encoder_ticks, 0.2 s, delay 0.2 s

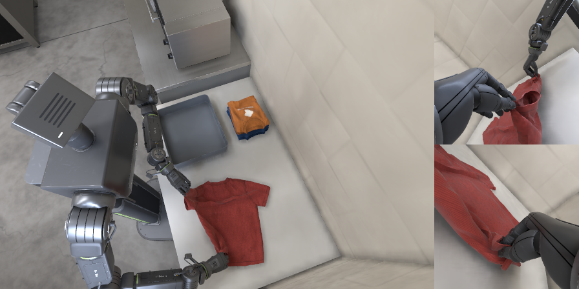R joints -18 34 -4 90 -106 27 128, 404 -310 37, 22 11 -97, 87 42 25, 0, tips 11 34 105, 18 42 105, 1 41 106, -10 38 102, -23 40 92. L joints -1 37 -76 123 -49 -35 63, 246 -47 151, 36 -38 -85, -58 62 -53, 0, tips 14 -38 105, 19 -45 106, 2 -39 106, -10 -38 102, -23 -40 91. Torso joints 897. Base. Camera 441 -277 1208, -4 40 -92, 100 -1 -5
1843,2440,2003,3077,842,2353,3504,0,11,34,105,18,42,105,1,41,106,-10,38,102,-23,40,92,2036,2470,1186,3450,1487,1648,2769,0,14,-38,105,19,-45,106,2,-39,106,-10,-38,102,-23,-40,91,897,0,0,2048

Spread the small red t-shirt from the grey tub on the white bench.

1822,2441,2016,3096,827,2349,3527,0,15,59,93,16,27,98,4,32,102,-10,39,102,-23,40,92,2036,2472,1187,3450,1486,1650,2770,0,16,-64,93,16,-28,99,4,-32,102,-10,-38,102,-23,-41,91,897,0,0,2048
